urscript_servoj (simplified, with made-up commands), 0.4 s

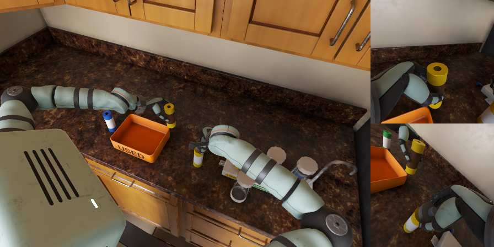R joints 82 56 -68 113 86 -69 80, 497 -64 131, -9 22 -97, 92 39 0, 37, tips 11 12 105, 18 61 105, 3 62 106. L joints 79 70 -77 109 69 -29 104, 555 97 148, 3 -74 -67, -100 -6 1, 26, tips 12 -19 104, 19 -57 105, 3 -58 105. Torso joints 274. Base. Camera 78 -210 777, 57 29 -77, 46 -89 1
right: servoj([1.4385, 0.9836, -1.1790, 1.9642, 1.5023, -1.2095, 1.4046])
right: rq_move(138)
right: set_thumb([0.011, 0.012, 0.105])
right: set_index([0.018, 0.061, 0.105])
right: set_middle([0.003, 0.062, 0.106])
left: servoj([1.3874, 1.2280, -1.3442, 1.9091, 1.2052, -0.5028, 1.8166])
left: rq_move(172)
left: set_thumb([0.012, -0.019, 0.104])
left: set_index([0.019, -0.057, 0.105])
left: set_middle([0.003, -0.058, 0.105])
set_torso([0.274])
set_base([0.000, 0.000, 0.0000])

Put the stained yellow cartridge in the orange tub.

right: servoj([1.4392, 0.9839, -1.1788, 1.9619, 1.5039, -1.2097, 1.4030])
right: rq_move(187)
right: set_thumb([0.014, 0.040, 0.098])
right: set_index([0.018, 0.045, 0.101])
right: set_middle([0.004, 0.052, 0.103])
left: servoj([1.1572, 1.4135, -1.1956, 2.2515, 0.8559, -0.6887, 2.2561])
left: rq_move(219)
left: set_thumb([0.014, -0.045, 0.096])
left: set_index([0.017, -0.041, 0.100])
left: set_middle([0.004, -0.048, 0.102])
set_base([0.000, 0.000, -0.0002])
